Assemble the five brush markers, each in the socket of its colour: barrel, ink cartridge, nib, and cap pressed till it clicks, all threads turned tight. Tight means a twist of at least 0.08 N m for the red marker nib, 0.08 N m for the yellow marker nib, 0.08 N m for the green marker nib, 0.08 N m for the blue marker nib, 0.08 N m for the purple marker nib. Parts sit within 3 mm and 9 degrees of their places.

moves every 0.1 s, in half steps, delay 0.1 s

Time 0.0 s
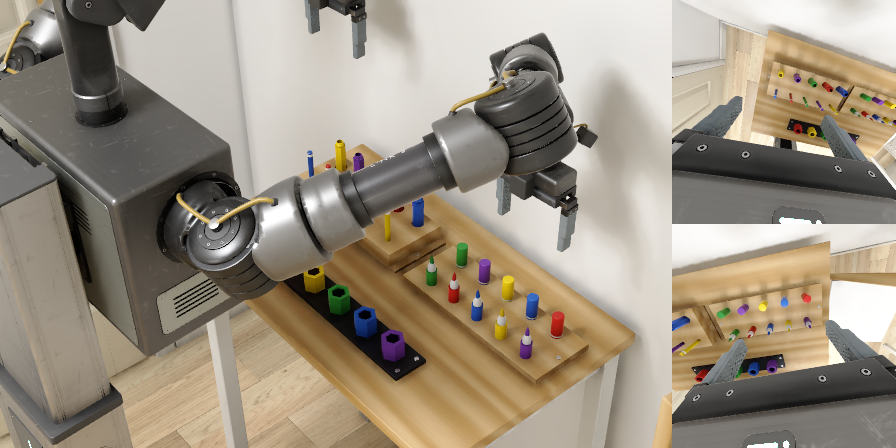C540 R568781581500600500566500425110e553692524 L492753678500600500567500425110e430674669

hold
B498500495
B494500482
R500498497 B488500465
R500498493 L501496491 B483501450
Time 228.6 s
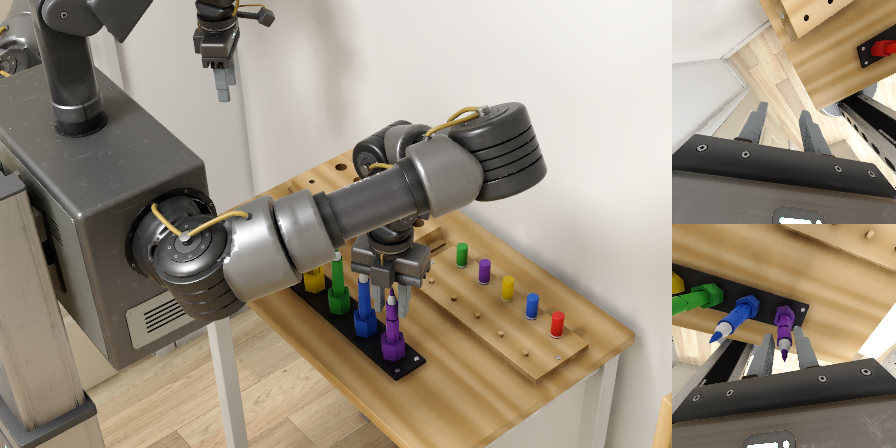C540 R513806563500600499595500468028e546702525 L441776678500600500490500400045e384691693

R501500498502378501500
R500500500500376500500
R500500500501376498500e498496503
R500500500501374498500
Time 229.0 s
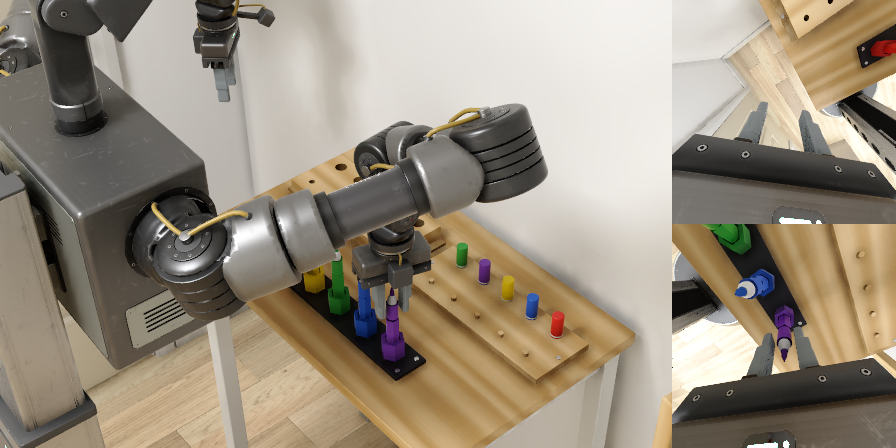C540 R513806563500600500589500547028e546703524 L441776678500600500490500400045e384691693

R500500500500376500500
R500500500500376500500e500498500
R500500500500376500500
R500500500500374500500
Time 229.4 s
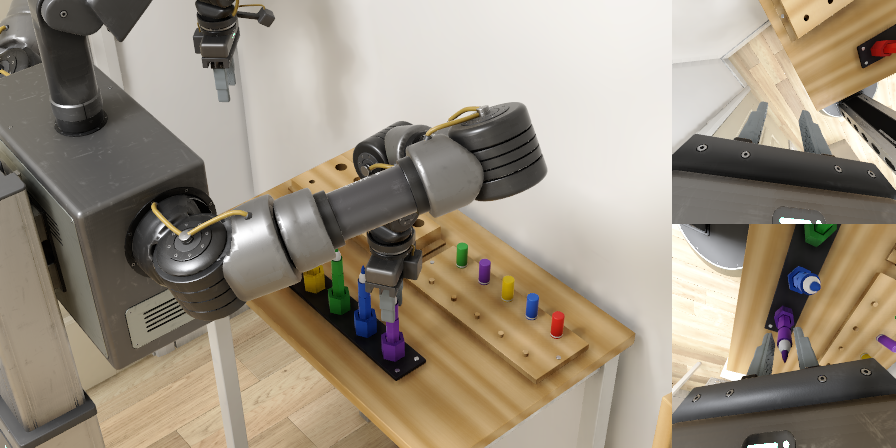C540 R513806563500600500521500598028e546702525 L441776678500600500490500400045e384691693

R500500500500376500500e497496501
R500498500500376500500
R500498500500376500500
R500500500500376500500e499496502
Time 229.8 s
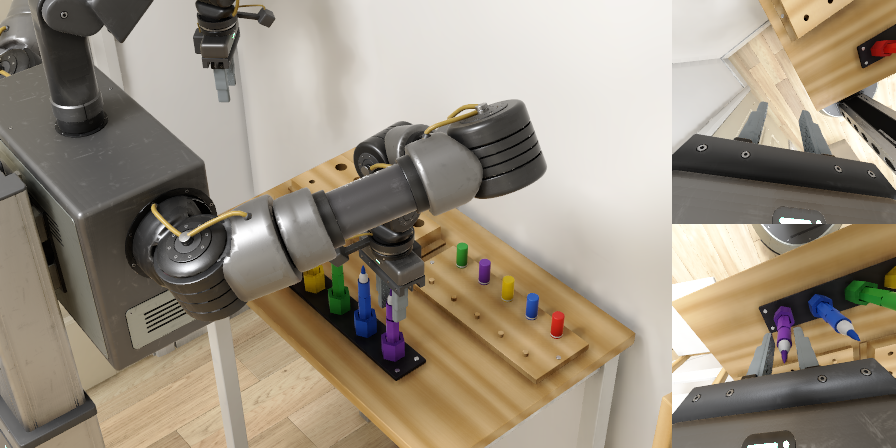C540 R513806563500600500437500578028e545701525 L441777678500600500490500400045e384691693

R500500500500374500500
R500500500500376500500
R498500499500376500500e499496502
R498500499500378500500
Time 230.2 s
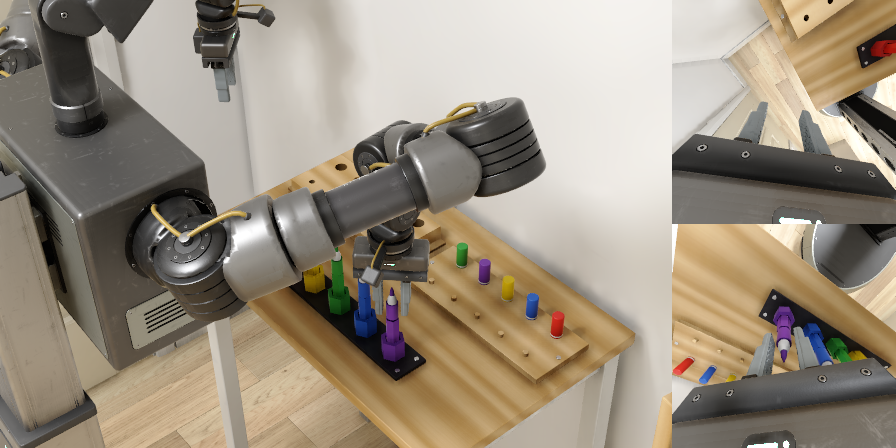C540 R513806563500600499400500501028e545701525 L441776678500600500490500400045e384691693

R500498500500376500500
R500500500500380500500
R500500500500402500500e500498500
R500500500500430500483
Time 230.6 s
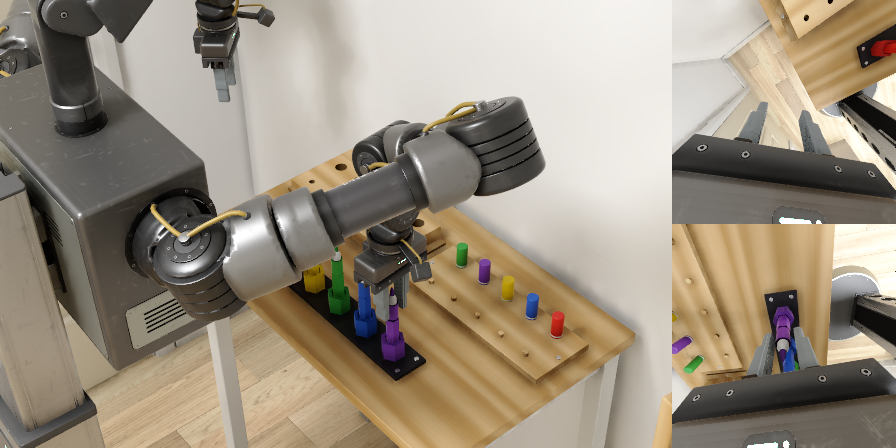C540 R513806563500600499435500424028e545701525 L441776678501600500490500400045e384691693

R500500500500460500500
R500500500
hold
R500500500500504500500
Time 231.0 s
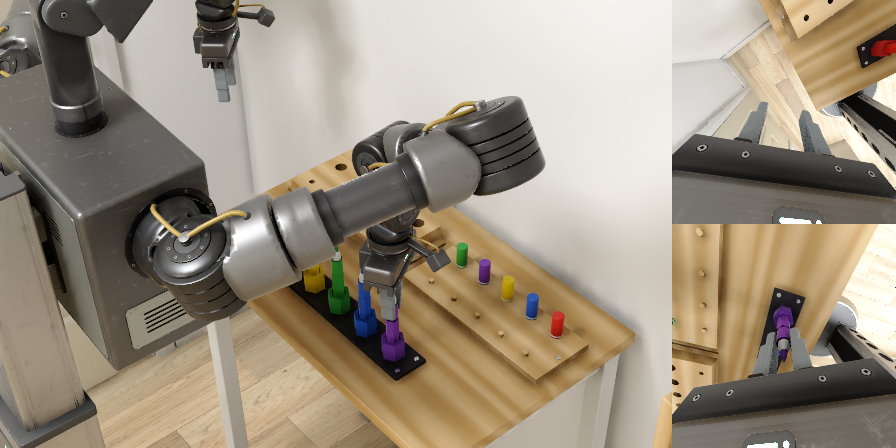C540 R513806563500600500464500407018e545701526 L441776678500600500490500400045e384691693

R500500500500524500500
R500500500500552500500
R500500500500584500500e501498498
R500500500502608501500
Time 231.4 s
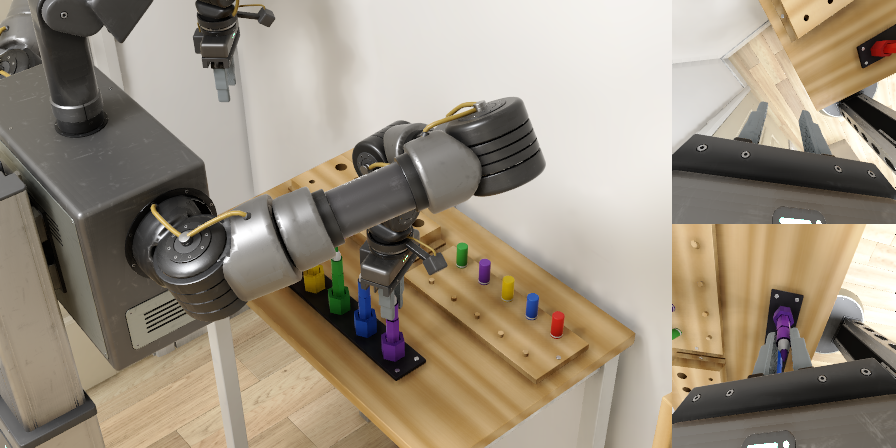C540 R513806563500600499449500414018e545701525 L441776678500600500490500400045e384691693

R500500500500620500500e500498500
R500500500500624500500
R500500500501622498500
R499500497501624498500e500500500
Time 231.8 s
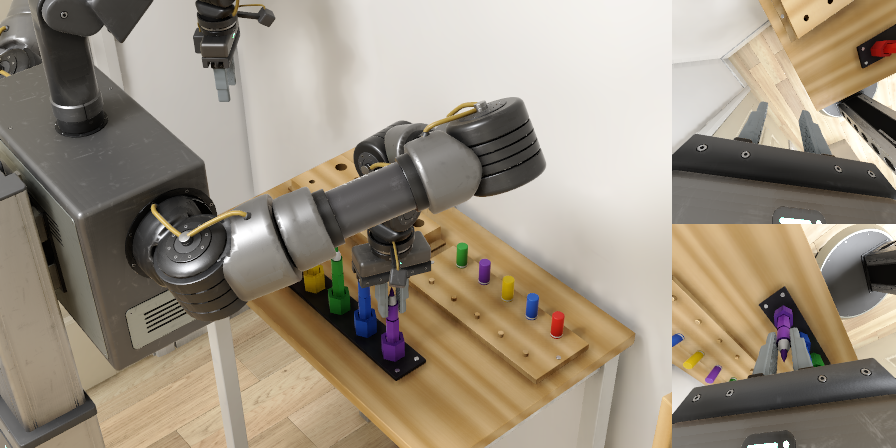C540 R513806564500600500402500478018e545701525 L441776678501600500490500400045e384691693

R501500498500624500500
R501500498500626500500
R500500500500624500500e499500502
R498502499500622500500
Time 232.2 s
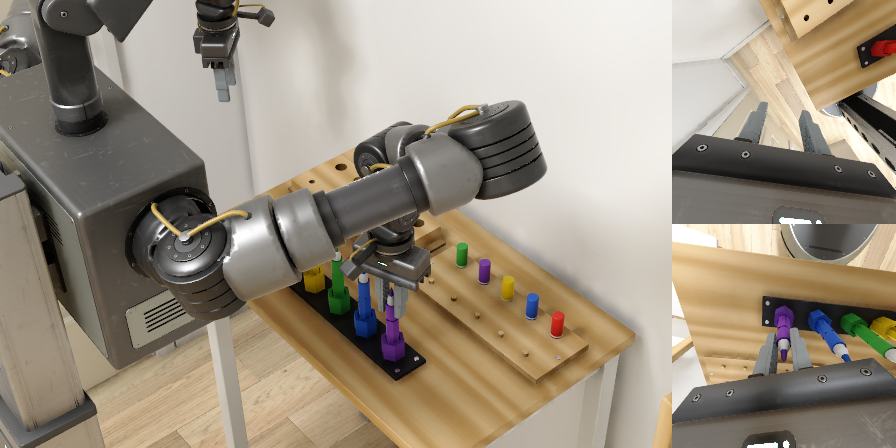C540 R513806563500600500421500562018e546702525 L441776678501600500490500400045e384691693

R498502499499622502500
R498502499499626502500e502502501
R498502499499624502500
R498502499499624502500
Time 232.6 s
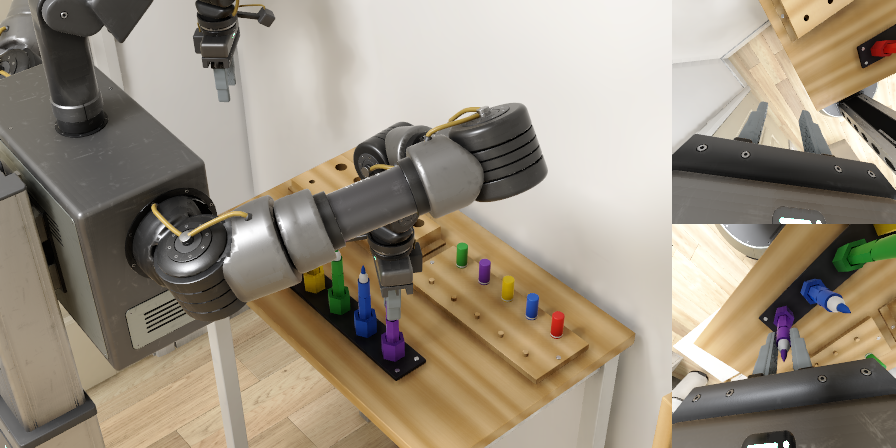C540 R513806563500600500497500600018e546702525 L441776678500600500490500400045e384691693

R498502499499622502500e499502502
R498502499499624502500
R498502499499624502500
R498502499500624500500e503502499
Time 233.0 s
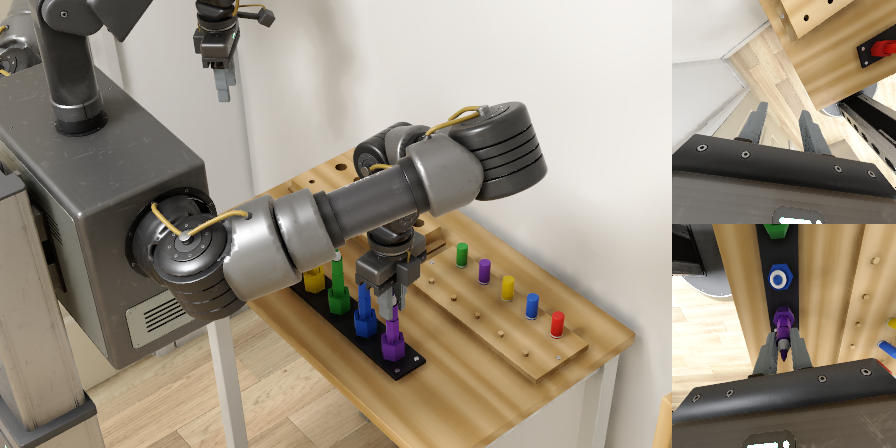C540 R513806563500600500575500566018e546702525 L441776678500600500490500400045e384691693

R498502499500622500500
R498502499499620502500
R500502500499600502500e501502498
R500502500499572502510
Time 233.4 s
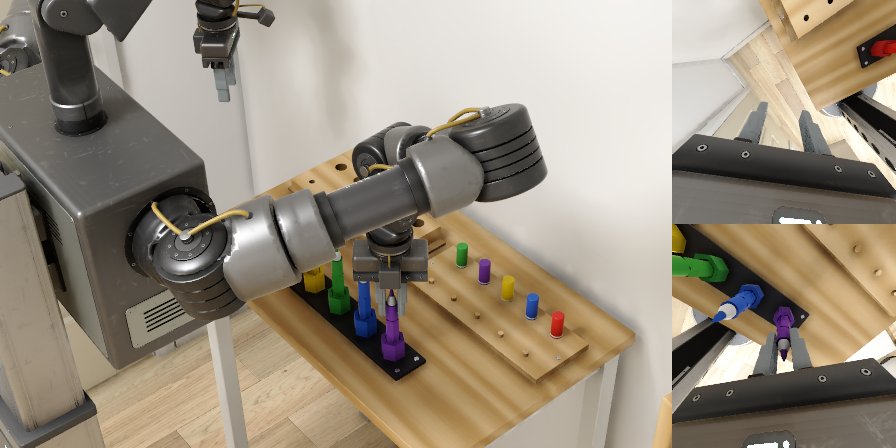C540 R513806563501600500599499485018e546703525 L441776678501600500490500400045e384691693

R498502499500540500500
hold
hold
hold
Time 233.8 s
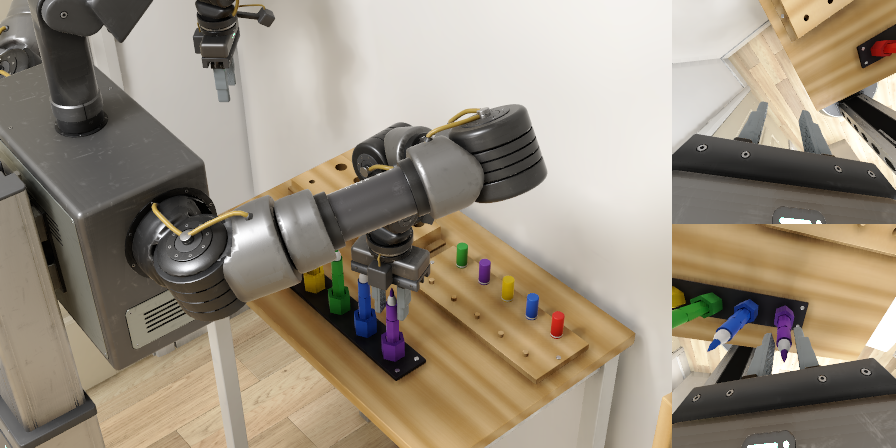C540 R513807563501600500588499452028e546703525 L441776678500600500490500400045e384691693

hold
R500498500500476500500
R500498500500448500500
R500500500500416500500e501496498
R500500500500390500500
